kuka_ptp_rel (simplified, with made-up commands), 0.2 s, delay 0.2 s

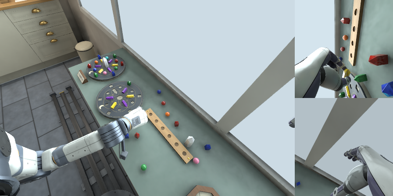R joints 93 20 -65 84 57 -97 54, 641 -63 395, 0 0 -100, 100 0 0, 96, tips 15 -12 123, 21 106 124, 4 106 125, -13 107 122, -28 104 102. L joints -16 19 -10 134 -22 -71 -15, 424 303 65, 26 66 -71, -94 35 -2, 6, tips 14 -31 125, 16 -61 126, 7 -44 69, -10 -41 61, -22 -40 55. Torso joints 719. Camera 276 11 632, 35 49 -79, 81 -59 -1

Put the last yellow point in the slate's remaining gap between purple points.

R: PTP_REL {A1 -0.02, A2 0.01, A3 0.00, A4 -0.05, A5 0.00, A6 0.04, A7 -0.04}
L: PTP_REL {A1 -0.28, A2 2.92, A3 7.51, A4 -3.76, A5 4.96, A6 1.42, A7 0.86}
L: GRIP(0.0)
